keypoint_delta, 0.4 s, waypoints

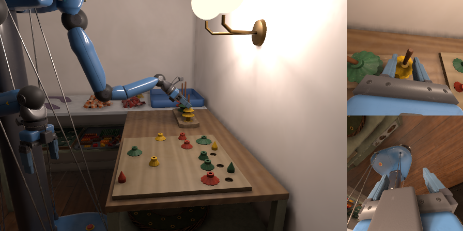R -439 386 722, 0 100 0, -31 0 -95, 94. L 89 347 1369, 77 64 -2, -2 0 -100, 42. Base. Camera 1276, 0 29 96, 100 -1 0

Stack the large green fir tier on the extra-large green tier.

R499501500502499501503499500 L470480491500500498500500498 B500500500
